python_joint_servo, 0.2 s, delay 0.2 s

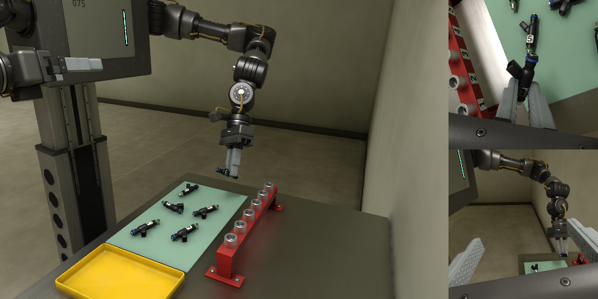R joints 16 62 -1 122 -54 50 -132, 376 -247 363, -8 99 -7, 97 9 23, 110. L joints 79 27 -103 99 -42 -11 -146, 534 59 85, 17 -48 -86, -82 42 -39, 15. Torso joints 843. Camera 933 -579 438, -52 78 -36, 83 56 2
right.servo_j([0.278, 1.075, -0.020, 2.128, -0.934, 0.874, -2.305])
right.gripper.move(0.110)
left.servo_j([1.377, 0.473, -1.802, 1.724, -0.739, -0.190, -2.556])
left.gripper.move(0.015)
torso.move(0.843)

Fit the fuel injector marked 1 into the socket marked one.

left.servo_j([1.274, 0.598, -1.705, 1.744, -0.554, -0.164, -2.491])
left.gripper.move(0.000)
